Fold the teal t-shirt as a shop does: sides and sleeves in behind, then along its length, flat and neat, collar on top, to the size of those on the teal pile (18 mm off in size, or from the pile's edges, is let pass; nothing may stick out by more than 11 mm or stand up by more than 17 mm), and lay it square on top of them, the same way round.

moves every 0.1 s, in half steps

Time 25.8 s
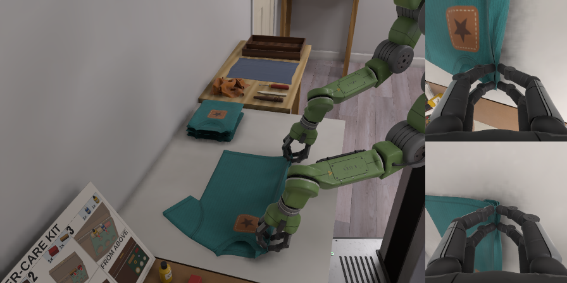C535 R563720540471595509591530472000t518491645i518507644m482508644r482492645e647638568 L533720441471595509591531473000t519508644i518492644m482492644r482509644e623651460

R529510492 L529510492501500504500
R527510494500500502500 L527508492
R525508494500500502500 L525508494500500502500
R523508494501500504500 L523506494501500504500
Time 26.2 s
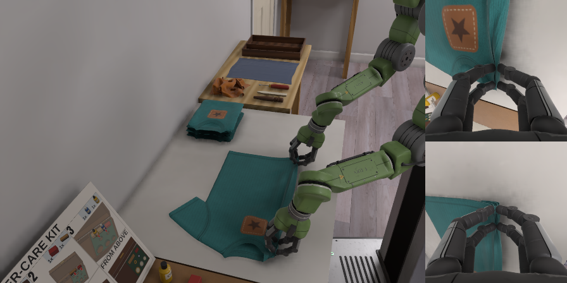C535 R569722538469595509590532472000t518491645i518507644m482508644r482492645e649638572 L538722439469595509591533473000t519508644i518492644m482492644r482509644e628652462

R521506493 L521506495
R521506493 L521506495500500502500
R517504495500500502500 L516504496
R510502498 L510502497
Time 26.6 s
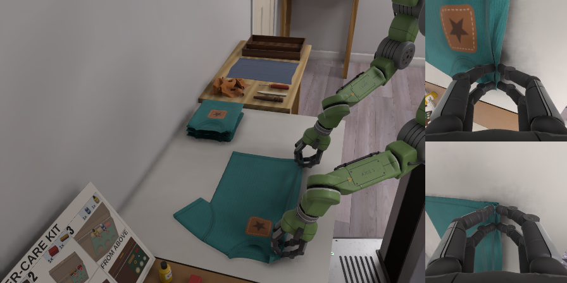C535 R573723537467594510590534473000t518491645i518507644m482508644r482492645e651638575 L542723438467594509590534473000t519508644i518492644m482492644r482509644e632652464

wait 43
Rt500529481i500462472m500461471r500539470 Lt500473482i500539471m500539471r500461471
Rt500519489i500474484m500473483r500527483 Lt500482490i500528483m500527483r500473483
Rt500503498i500495498m500495497r500505497 Lt500499499i500506497m500505497r500494497
Rt500493502i500509503m500508502r500492502 Lt500508502i500492502m500492502r500508502
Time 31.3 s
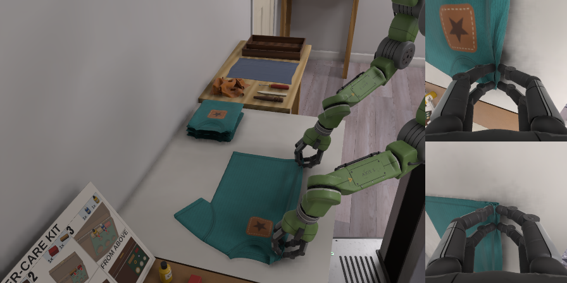C535 R573723537467594510590534473002t518489645i518507644m482508644r482492645e651638575 L542723438467594509590534473001t519509645i518492645m482491645r482509645e632652464

Rt500492502i500511503m500510503r500490502 Lt500509502i500490502m500490502r500509502
Rt501492502i500512503m500511503r500489503 Lt499509502i500489502m500490502r500510502
Rt500497500i500506501m500505501r500494501 Lt500504501i500494501m500495501r500505501
Ri500501500m500501500r500499500 Lt500501500i500499500m500499500r500501500
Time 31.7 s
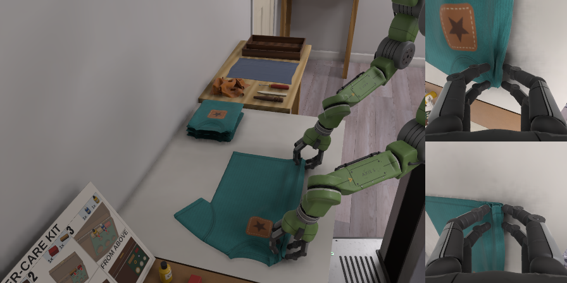C535 R573723537467594510590534473020t518482647i518518647m482518647r482482647e651638575 L542723438467594509590534473020t519518647i518482646m482482646r482518646e632652464

Rt500498500i500502500m500503500r500497500 Lt500503500i500496500m500496500r500504500
Rt500496500i500504500m500504500r500496500 Lt500504500
hold
hold
hold
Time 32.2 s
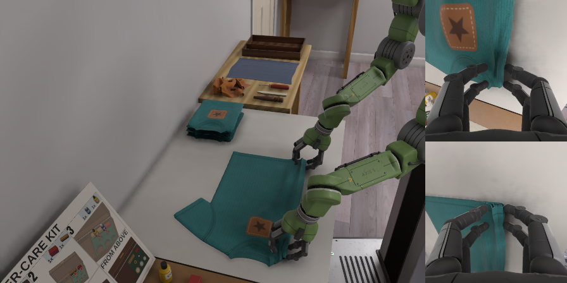C535 R573723537467594510590534473028t518478647i518522647m482522647r482478647e651638575 L542723438467594509590534473028t519522647i518478647m482478646r482522646e632652464

hold
R502498500 L502498502
R504492499500500498500 L504492499
R506484499 L506484499500500498500
R506480499500500498500e505500503 L506480499499500496500
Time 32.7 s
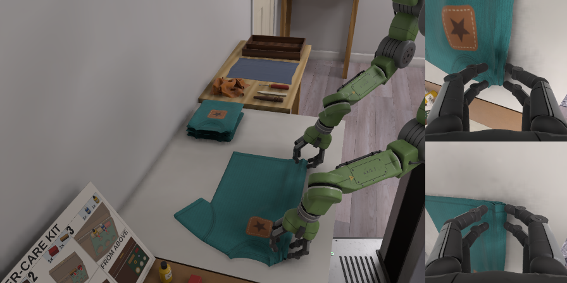C535 R574721537468594509590533473028t518478647i518522647m482522647r482478647e651637575 L543721438468594509590533473028t519522647i518478647m482478646r482522646e632652464

R506478499499500496500e507504503 L504476499
R504476499499500494500e504502499 L504474499499500496500
R500472500497500494500e504500497 L502472500499500494500
R498468500497500492500e503504493 L498468500499502492500
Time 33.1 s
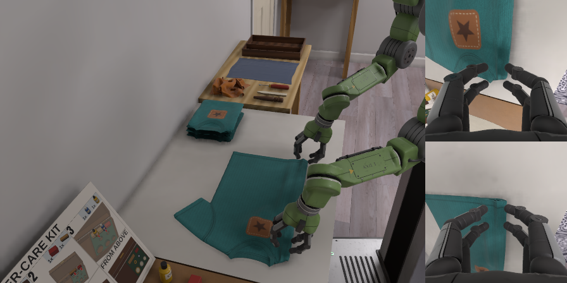C535 R574716537472596508592529472028t518478647i518522647m482522647r482478647e652638576 L544716438472596509592529473028t519522647i518478647m482478646r482522646e632651464

R494466503498500490500e498508488 L494466503497502490500
R486464504498500488500e491508481 L486464504496500488500
R479464507496500488500 L481462507496500486500e464496487
R471462508496500486500 L473462510496500486500e455498487
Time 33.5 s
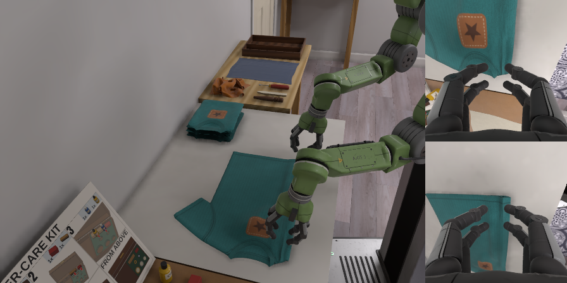C535 R571708538480598505594520472028t518478647i518522647m482522647r482478647e651639572 L541708439480598506594520472028t519522647i518478647m482478646r482522646e626650462

R463462512498500486500 L464462514496500486500
R456462515498500486500 L458460517496500486500
R452462515496500488500 L454460517498500488500
R450462516496500488500 L450462520498500488500
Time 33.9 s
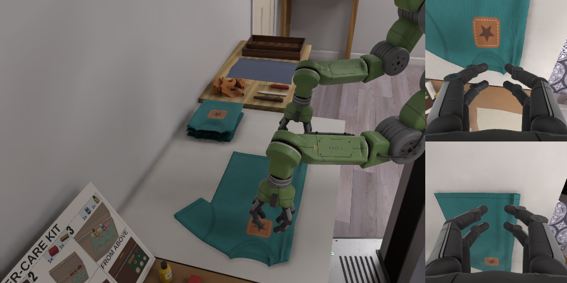C535 R561699541490599502595510471028t518478647i518522647m482522647r482478647e642638565 L531699442490599503595511471028t519522647i518478647m482478646r482522646e614647459

R448462518498500488500 L450462520496500488500
R448464518498500490500 L452464519497500490500
R452468515497500492500 L454466517499500492500
R458472515499502492500 L460470516499500492500
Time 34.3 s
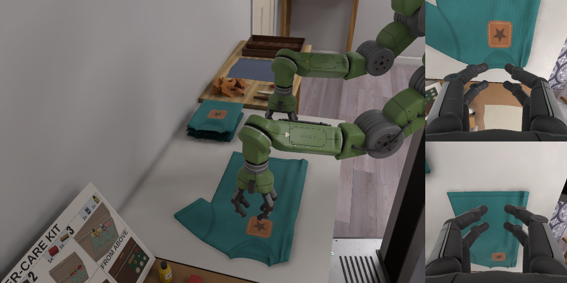C535 R550692544498600500596502471028t518478647i518522647m482522647r482478647e628635560 L520692446498600501596503471028t519522647i518478647m482478646r482522646e599641458

R467478511499502494500 L470476513497500494500
R483486507 L483486509
hold
hold
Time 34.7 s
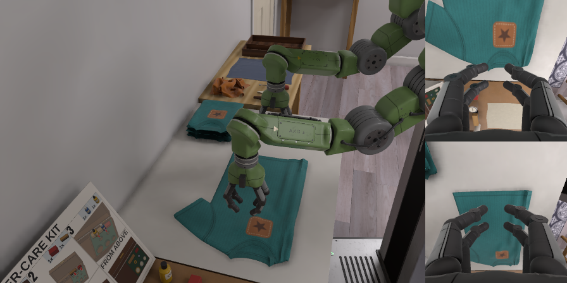C535 R546690545500600500596500471028t518478647i518522647m482522647r482478647e622634559 L517690447500600500596500471028t519522647i518478647m482478646r482522646e593638458

hold
hold
hold
R500502500 L500500500
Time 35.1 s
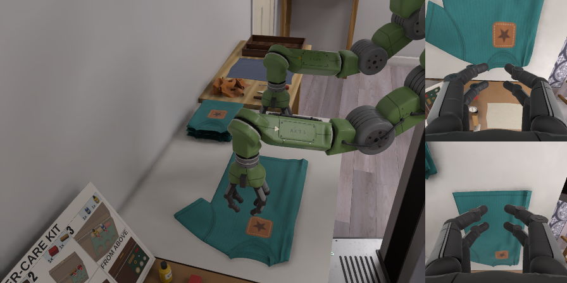C535 R546690545500600500596500471028t518478647i518522647m482522647r482478647e622634559 L517690447499600500596501471028t519522647i518478647m482478646r482522646e593638458

hold
L502500500
hold
hold
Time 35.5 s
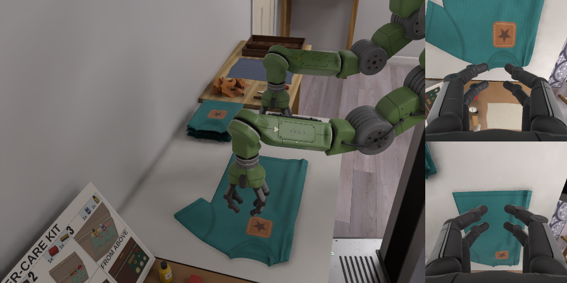C535 R546690545500600500596500471028t518478647i518522647m482522647r482478647e622634559 L517690447499600500596501471028t519522647i518478647m482478646r482522646e593638458

hold
R502506500e498504500 L502506500e498508498
R502520500e498518500 L502520500e498522498
R502536500e498534500 L502536502e498534500
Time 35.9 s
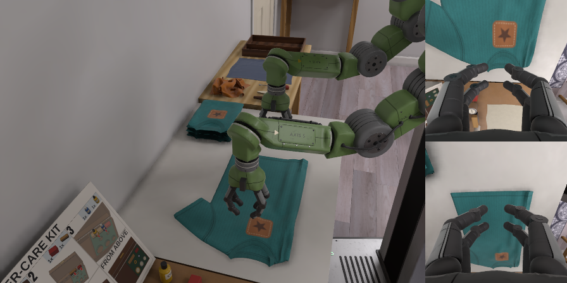C535 R546694545500600500596500471028t518478647i518522647m482522647r482478647e622636559 L517693447499600500596501471028t519522647i518478647m482478646r482522646e593640458

R500544500e498540500 L502544502e498540500
R500544502e498542500 L502544502e498540500
R502534502e498540500 L502534500e498538498
R502520502e498528500 L502518500e496528499
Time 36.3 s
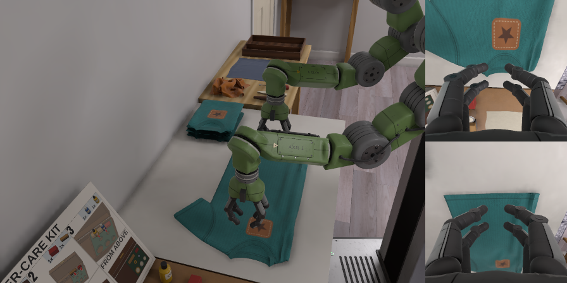C535 R546703545500600500596500471028t518478647i518522647m482522647r482478647e622645559 L517702447500600500596500471028t519522647i518478647m482478646r482522646e593649458

hold
R502498500
hold
hold
L502500502
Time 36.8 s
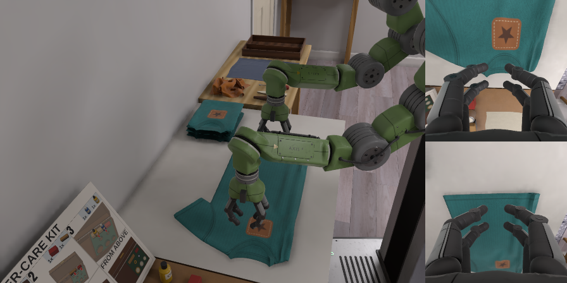C535 R546703545500600500596500471028t518478647i518522647m482522647r482478647e622646559 L517702447499600500596501471028t519522647i518478647m482478646r482522646e593651458

R496502503t500497500i500502500m500503500r500497500 L496504503t500502500i500497500m500497500r500503500
R485508506 L484510504
R475516508 L475514506t500502500
R469520507 L469518507i500499500m500499500
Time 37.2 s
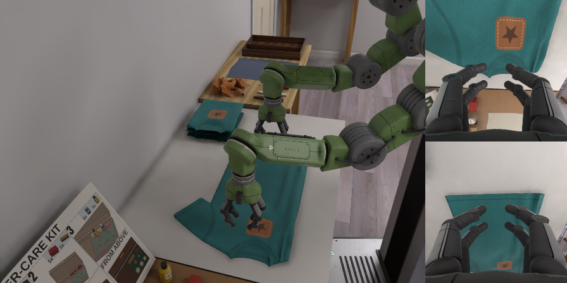C535 R543705546500600500596500471032t518476647i518524647m482524647r482476647e619647559 L514705448500600500596500471032t519524647i518476647m482476647r482524646e590650458

R465520509500498500500 L467520507500500500500
R467524509 L469522507
R469526509 L471526506
R473526508 L473526506
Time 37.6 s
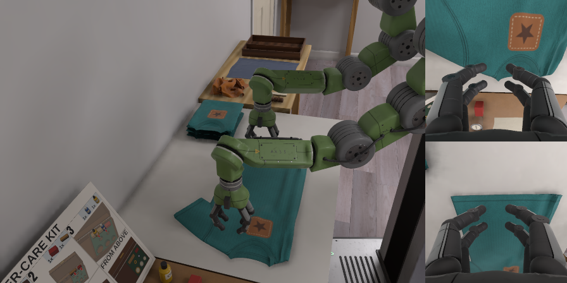C535 R535710548501600500596499472033t518475647i518524647m482525647r482475647e611648558 L506710449500600500596500471033t519524647i518475647m482475647r482525646e583648458

R477528508 L477526508
R481530507 L481528507
R486530504 L486530504500500500500
R492528503 L492528503
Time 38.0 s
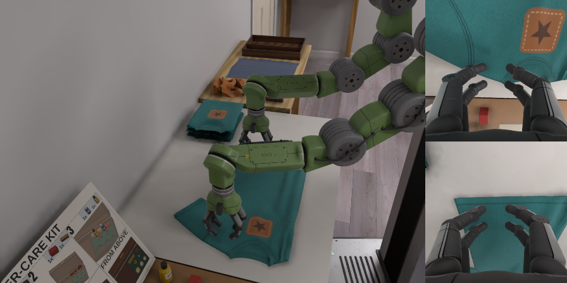C535 R530717549501600500596499471033t518475647i518524647m482525647r482475647e607649558 L501717450501600500596499471033t519524647i518475647m482475647r482525646e577646458

R496526503 L496526503
R498526502 L498524502
R500524502 L500524502
R500520500 L500520502
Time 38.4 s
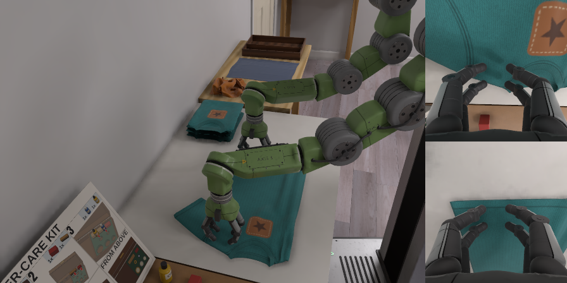C535 R529723549501600500596499471033t518475647i518524647m482525647r482475647e605650558 L500723451501600500596499471033t519524647i518475647m482475647r482525646e576646458

R500512500 L502512500
L502504500
hold
hold
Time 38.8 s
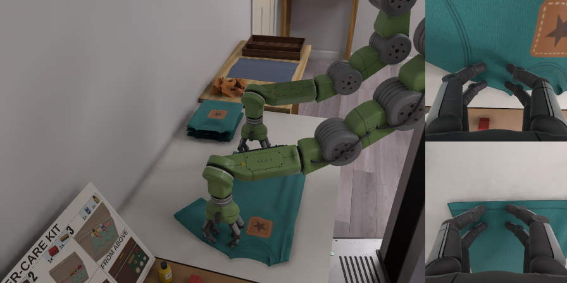C535 R529725549500600500596500471033t518475647i518524647m482525647r482475647e605651558 L500725451500600500596500471033t519524647i518475647m482475647r482525646e575646458

hold
hold
L502496502
R502498502
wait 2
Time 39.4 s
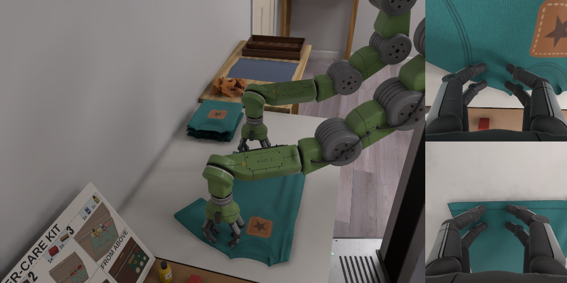C535 R529725549500600500596500471033t518475647i518524647m482525647r482475647e605651558 L500725451500600500596500471033t519524647i518475647m482475647r482525646e575646458

hold
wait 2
R502502500 L502500500
L502502502
R502502500 L502502502
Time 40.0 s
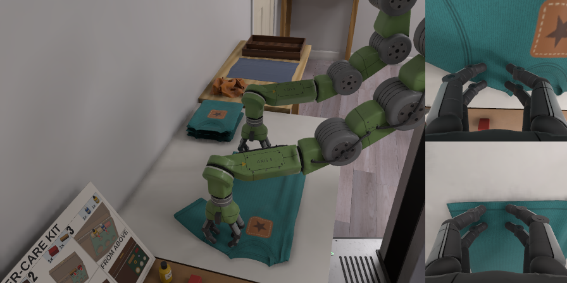C535 R529725549500600500596500471033t518475647i518524647m482525647r482475647e605651558 L500725451500600500596500471033t519524647i518475647m482475647r482525646e575646458

L502502500
R502502502 L502504500
R502502502 L504504499
R502502500 L504506501
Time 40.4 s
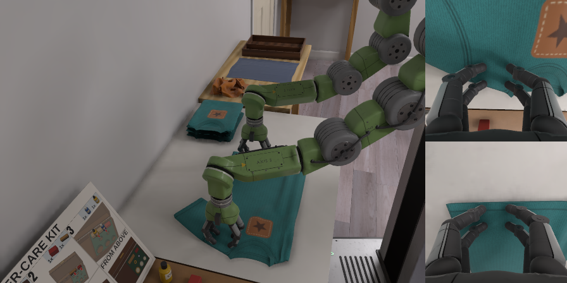C535 R529726549500600500596500471033t518475647i518524647m482525647r482475647e605651558 L500726451500600500596500471033t519524647i518476647m482475647r482525646e575646458

R502502500 L504506501
L504508501
R502504502
hold
Ri500501500r500501500 L504506501
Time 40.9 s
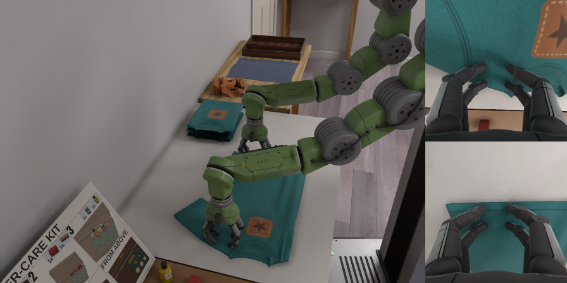C535 R529726549500600500596500471032t518475647i518524647m482524647r482475647e605651558 L500726451500600500596500471033t519524647i518476646m482476646r482525646e574646458

R502504500 Lr500500501
Ri500501499r500501499
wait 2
Ri500501500
hold
Ri500501501 Lt500501500i500499501
Rm500499500r500499501 Lt500499500i500501500m500502500r500498500
Rt500507498i500492498m500490497r500508498 Lt500493498i500510497m500510497r500490497
Rt500514496i500481494m500480493r500519494 Lt500487496i500517494m500517494r500482494
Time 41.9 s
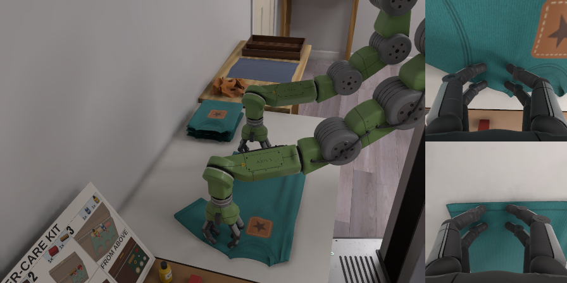C535 R529726549500600500596500471031t518477646i518524646m482523646r482477646e605651558 L500726451500600500596500471029t519523646i518477646m482478646r482522646e575646458

Rt500519493i500474490m500473489r500526490 L504506499t500486495i500519493m500519493r500481493
R502502500t500512496i500482494m500482494r500518494 Lt500492498i500510497m500510497r500490497
Rt500504500i500495500m500495500r500505500 L504500499t500499501i500501501m500501501r500499501
R504500499t500501501i500500501m500497500r500503500 L504500501i500497503m500499502r500501502
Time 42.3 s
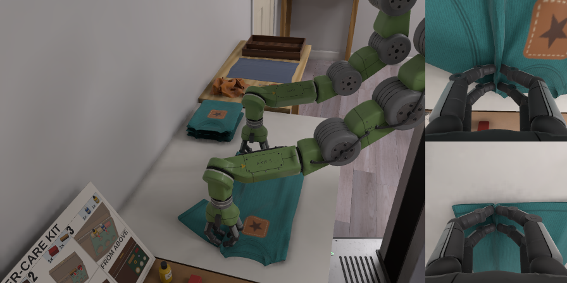C535 R529727549500600500596500471001t518490643i518507641m482507642r482491642e605651558 L500727451500600500596500471003t519511643i518492641m482491642r482509642e575646458

R506502501t500497502i500504503m500502502r500498502 L506502501t500505503i500494504m500495503r500504503
Rt500492503i500511504m500510503r500491503 L506504499t500508503i500490503m500491503r500509503
Rt500490503i500513504m500513504r500488503 Lt500510503i500489503m500489503r500511503
R502502500t500489503i500513503m500513503r500488503 Lt500510503i500490503m500490503r500511503
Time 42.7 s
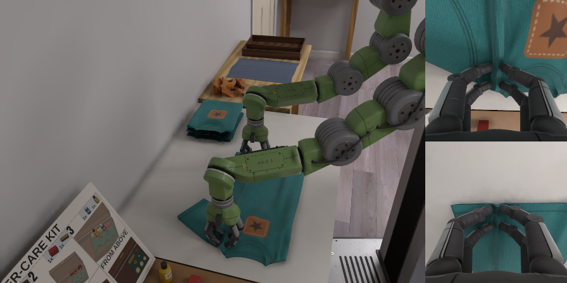C535 R530726549500600500596500471013t518485645i518514645m482514645r482486645e606652558 L500727451500600500596500471015t519515645i518484645m482485645r482515645e575646458

Rt500491502i500511502m500511502r500490502 L504508501t500509503i500492503m500491503r500510503
Rt500493502i500509502m500509502r500492502 Lt500507502i500493502m500493502r500508502
Rt500494502r500493502 Lt500506502m500494502r500507502
Ri500506502m500506502 L508510501t500505501i500495501
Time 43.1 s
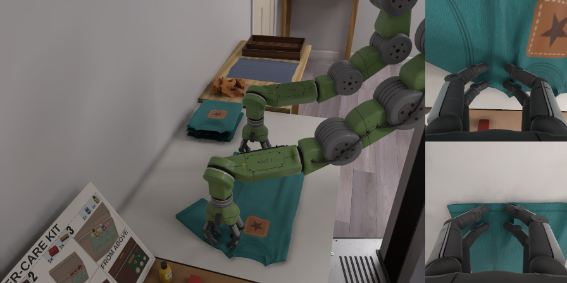C535 R530726549500600500596500471026t518479646i518521646m482521646r482479646e605651558 L500726451500600500596500471027t519522647i518479647m482478647r482521646e575646458

R504508499 L508508501
Rt500499501i500503501m500502501r500498501 Lt500499500i500501500m500501500r500499500
R506506501t500507498i500491498m500491498r500510498 L506508501t500489497i500514496m500515496r500486496
Rt500515495i500480493m500480493r500521493 L508508501t500480493i500526490m500527489r500474490
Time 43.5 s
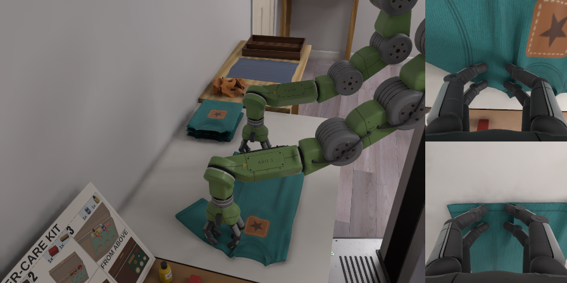C535 R530726549500600500596500471025t518480647i518521646m482520646r482480646e606651558 L500726451500600500596500471025t519521646i518480646m482480646r482520646e575646458

R504506499t500519492i500474489m500474489r500527488 Lt500477490i500531485m500531485r500469485
Rt500512496i500483494m500483493r500517493 Lt500486495i500519492m500519492r500482492
Rt500504500i500496500m500494499r500506499 Lt500495499i500508498m500509497r500491497
R504502501t500502500i500497500m500495499r500505499 L504502499t500496500i500506499m500507498r500493498
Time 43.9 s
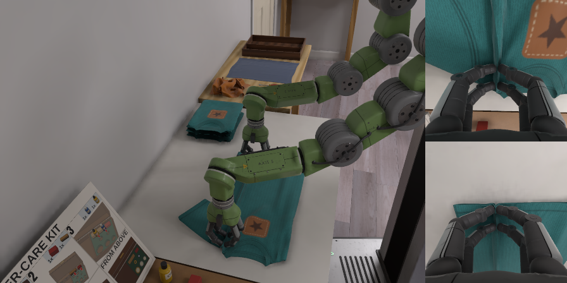C535 R530727549500600500596500471001t518491643i518507642m482508643r482492643e606652558 L501727451500600500596500471000t519509643i518493642m482492643r482509643e576647458

Rt500499501i500501501m500500501r500500501 L504506499t500500501i500501501m500502500r500498500
R504504499t500494502i500507503m500506502r500493502 L506506501t500506502i500493502m500494502r500505502
Rt500492503i500510504m500509503r500490503 Lt500509503i500490503m500490503r500509503
R504506499t500491503i500510503m500510503r500490503 L504508499t500510503i500489503m500489503r500510503
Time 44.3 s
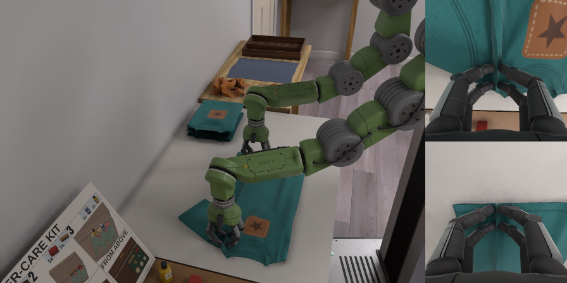C535 R530727549500600500596500472007t518488645i518511645m482512645r482488645e606652558 L501727451500600500596500471006t519512644i518489644m482489644r482511644e576647458

Rt500492503i500510503m500509503r500491503 Lt500509503i500490503m500490503r500510503
Rt500493502i500509502m500507502r500493502 Lt500508503i500492503m500492503r500508503
R504508501t500494502m500506502r500494502 L506510501t500507503i500493503m500493503r500507503
R504508501t500500501i500500501m500500501r500501500 L508508501t500502501i500499501m500499501r500501501
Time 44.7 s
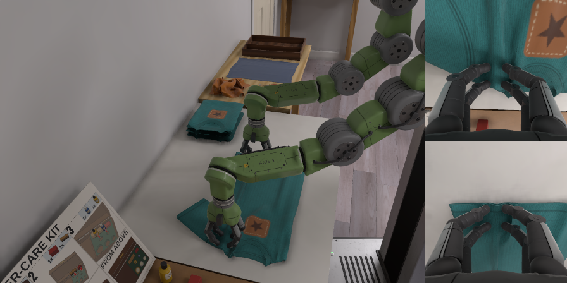C535 R531726549500600500596500472020t518482647i518518646m482518646r482482646e606652558 L501726450500600500596500471020t519518647i518482646m482482647r482518646e576646458

R504506501t500508498i500489497m500490497r500511497 Lt500491497i500513495m500514495r500487495
Rt500515494i500479492m500480492r500521492 Lt500482493i500525489m500525489r500476489
Rt500518492i500476489m500476489r500524489 L506506501t500482492i500525488m500525488r500475488
R504504499t500509497i500488495m500487495r500512495 Lt500490496i500514494m500514494r500486494
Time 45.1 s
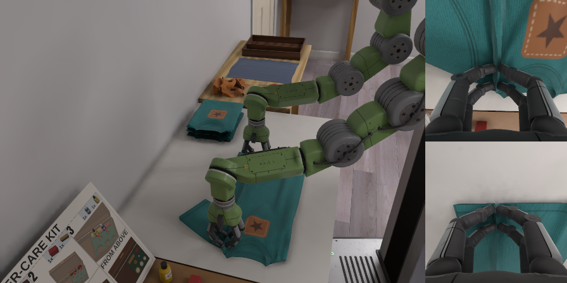C535 R531727549500600500596500472000t518491643i518507643m482508643r482492643e607652558 L502727450500600500596500471000t519509643i518493642m482492643r482508643e576647458

Rt500503499i500495498m500494498r500506498 L504502499t500495499i500507498m500508497r500492498
Rt500502500i500496499m500495499r500504499 L506504499i500508498m500509497r500491497
R506504499t500501501i500498501m500498500r500502500 Li500507498r500492497
Rt500500501i500500501m500499500r500500501 Lt500497500i500505499m500506499r500495499
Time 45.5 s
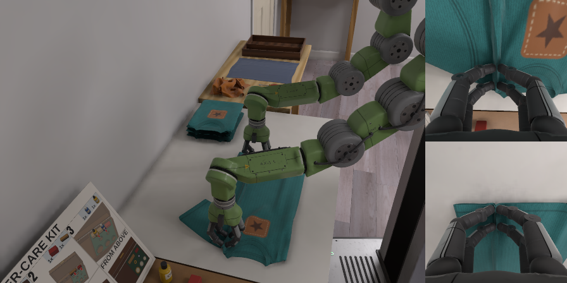C535 R531727549500600500596500472001t518490644i518508644m482508644r482492644e607652558 L502727450500600500596500471000t519509644i518492643m482491644r482508643e577647458

Rt500500501i500501501m500501501r500500501 L506508501t500499501i500503500m500504500r500497500
R504506501r500500501 Lt500500501i500501500m500502500r500499500
Rt500499501i500502501m500501501r500499501 L506508499t500501501i500500501m500501501r500500501
R504508499m500501501 L506508499m500501500
R506508499t500498501i500502501m500502501r500498501 Lt500502501i500499501m500499501r500501501
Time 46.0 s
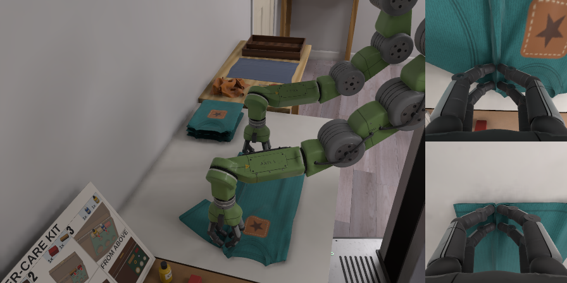C535 R531726549500600500596500472003t518490645i518509645m482509645r482491645e607652558 L502727450500600500596500471001t519509645i518491645m482491645r482509645e577647458

R506506499t500497501i500503501m500503501r500496501 L508508501t500504501i500497501m500497501r500503501
R506506499i500504501m500504501 Lt500504502i500496502m500496502r500504502
R506506501t500499501i500501501m500501501r500500501 L508508499t500501501i500499501m500500501r500501501
R506506501t500505498i500493497m500492497r500508497 L508508499t500497499i500506498m500506498r500494498
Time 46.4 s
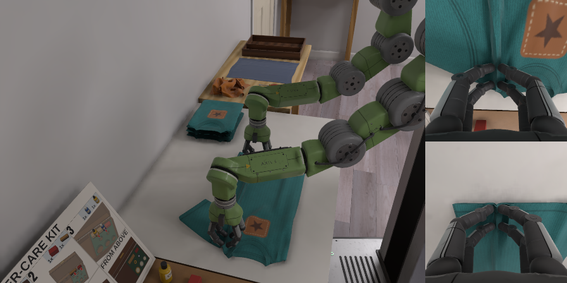C535 R532726548500600500596500472006t518488646i518511645m482511645r482489646e607652558 L502727450500600500596500471004t519510645i518490645m482490646r482510645e577648458

R506506499t500512495i500484493m500483493r500517493 L508508499t500492497i500513495m500513495r500487495
Rt500515493i500479490m500479489r500521489 Li500513494m500513494r500487494
Rt500512495i500483492m500482491r500518491 Lt500494498i500510496m500511496r500490496
Rt500510496i500485494m500484493r500516493 Lt500495499i500508497m500509497r500492497
R504504499t500515493i500479489m500478488r500522488 Lt500492497i500513494m500514494r500487494
Rt500517491i500476486m500475485r500526485 L508508499t500486493i500521489m500521489r500479489
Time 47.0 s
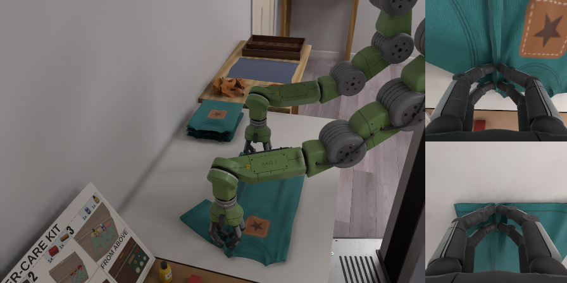C535 R532726548500600500596500472000t518492645i518507645m482508645r482492645e608652558 L503727450500600500596500471000t519508645i518492645m482492645r482508645e578648458

R506506499m500475486r500525486 Lt500487494i500520490m500520490r500480490
Rt500516492i500477487m500476487 L508508499t500488495i500519491r500481491
Rt500523487i500469480m500468479r500533479 Lt500482490i500527484m500528484r500473484
R506504499t500529481i500461470m500460469r500540469 L510508498t500473482i500540471m500540471r500461471
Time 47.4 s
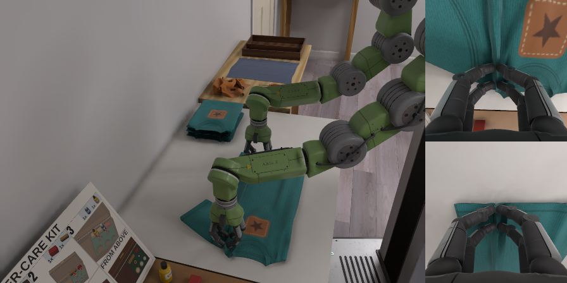C535 R533727548500600500596500472000t518492645i518507644m482508645r482493645e608652558 L503727450500600500596500471000t519507645i518492645m482492645r482508645e578648457

Rt500529480i500460469m500459468r500541468 Lt500471480i500542467m500542467r500459468
Rt500529480
R504506501 L508510501
hold
Rt500528481i500462471 L508508501
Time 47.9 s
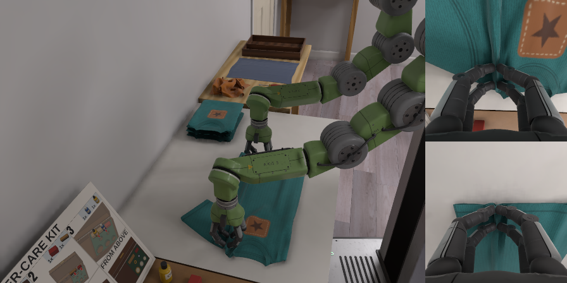C535 R533727548500600500596500472000t518493644i518505643m482508645r482493644e609652558 L503727450500600500596500471000t519507645i518492645m482492645r482508645e579648457

hold
Ri500463472
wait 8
R504500499 L506502499
R504494499 L506496499
R504486499 L506490499
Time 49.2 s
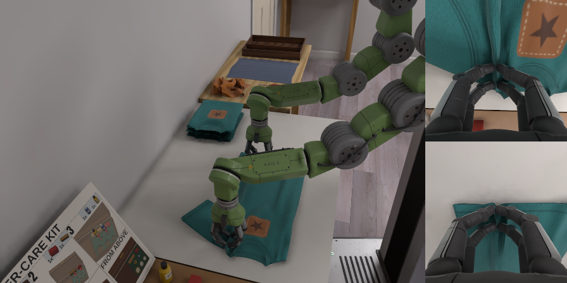C535 R533726548500600500596500471000t518493644i518505643m482508645r482493644e609652558 L504726450500600500596500471000t519507645i518492645m482492645r482508645e579649457

R506482501 L506482499
R508480501 L508478499
R508476499 L508476497
R510478498t500526483 L512478498
